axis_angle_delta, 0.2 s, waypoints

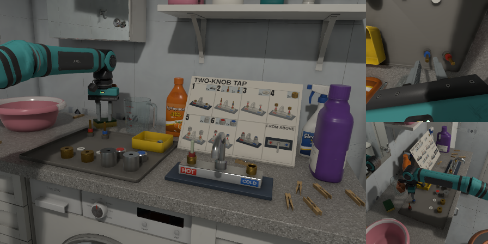R 807 93 91, 0 0 -100, -42 91 0, 32. Camera -70 -622 381, 89 38 -26, 40 -91 4

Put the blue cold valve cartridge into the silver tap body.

position: 0.0 0.0 -3.0; rotation: 0.07 -0.60 -0.80 0.7
